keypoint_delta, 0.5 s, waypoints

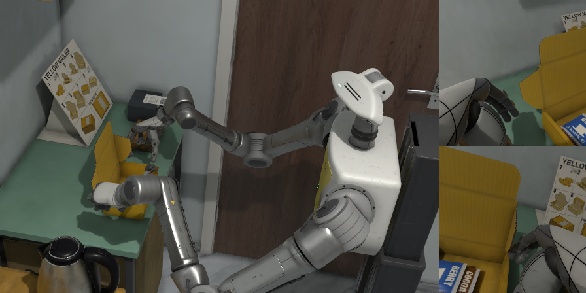R -158 1250 1656, -6 94 -33, -92 8 38, 65, tips 12 10 134, 25 91 135, 7 91 135, -11 44 71. L -217 1221 1375, 1 90 43, 97 8 -21, 45, tips 14 -20 134, 25 -81 136, 7 -81 135, -11 -43 72. Base. Camera 1347, 5 58 81, 100 -8 0

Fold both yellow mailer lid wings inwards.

R498501499497501502505500499t500501500i500500500m500499500r500500500 L500501500504501498495500500t500499500i500500500m500500500r500500500 B500500500
